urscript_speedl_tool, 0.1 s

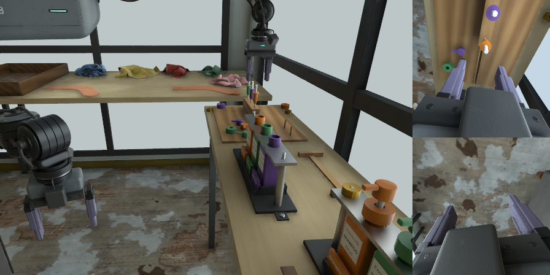R -297 413 471, 0 100 0, -93 0 -37, 94. L 181 192 969, 0 100 0, 100 0 7, 54. Base. Camera 1163, 0 40 92, 100 -1 0

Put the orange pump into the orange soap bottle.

speedl(in_tool([0.000, 0.000, 0.000, 0.00, 0.00, 0.00]), a=5) # right
rq_move(0) # right
speedl(in_tool([0.076, 0.013, 0.000, 0.00, 0.00, 0.00]), a=5) # left
rq_move(109) # left
set_base([0.000, 0.000, 0.00])
